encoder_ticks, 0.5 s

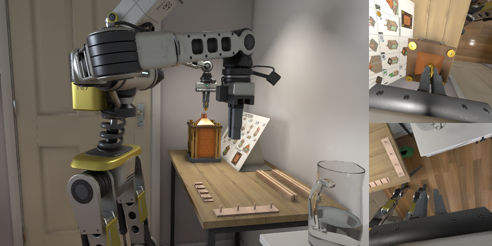R joints 92 49 -82 101 -87 99 29, 449 -223 1087, 0 0 -100, 38 -92 0, 16. L joints 37 125 -54 104 -65 74 -84, 230 562 1092, 0 -1 -100, -93 -36 0, 6. Torso joints 486. Base. Camera 496 -850 1199, -26 95 -14, 96 27 2
3092,2611,1118,3198,1060,3175,2382,16,2471,3471,1438,3236,1310,2889,1098,6,486,0,0,2048

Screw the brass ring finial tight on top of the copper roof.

3092,2611,1117,3198,1060,3175,2382,16,2478,3482,1429,3168,1326,2920,1051,0,486,0,0,2048
